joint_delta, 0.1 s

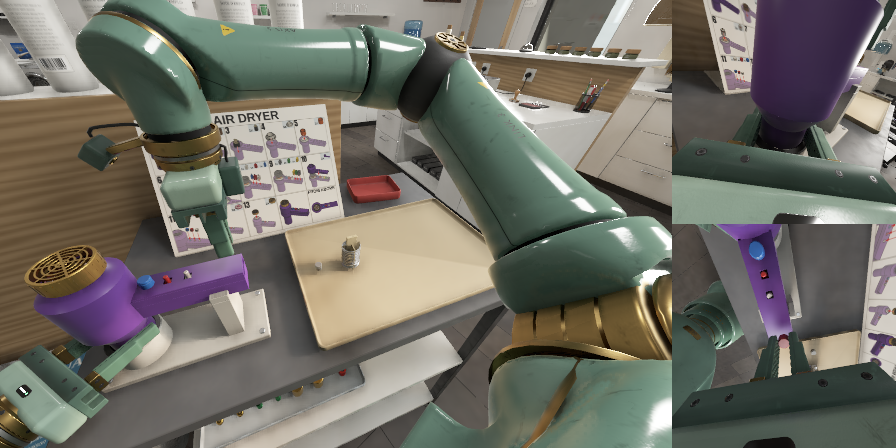R joints 129 30 -94 103 -104 114 -33, 476 -105 182, 0 1 -100, 93 -36 -1, 15. L joints 43 41 -42 114 103 -29 144, 532 43 66, 40 -91 -8, -92 -40 0, 53. Torso joints 206. Base. Head -42 39. Camera 191 -58 410, 58 -52 -63, -67 -75 0

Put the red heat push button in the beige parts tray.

R499587485575491496486493 L501501499498504494498491 B500500500 E501500
